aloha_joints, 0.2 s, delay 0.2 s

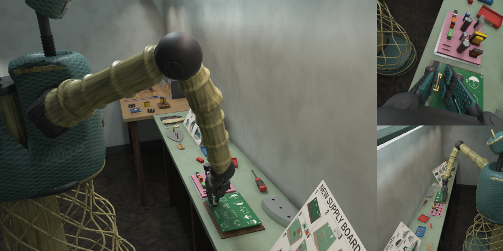R joints 121 35 13 116 11 -19 55, 595 -195 58, -4 58 -81, 100 6 0, 14. Torso joints 727. Camera 344 -1323 778, 14 93 -34, 98 -18 -7
[2.112, 0.615, 0.225, 2.031, 0.189, -0.332, 0.962, 0.13, 0.727]

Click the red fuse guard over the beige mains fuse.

[2.215, 0.587, 0.217, 2.094, 0.245, -0.311, 1.027, 0.12, 0.727]
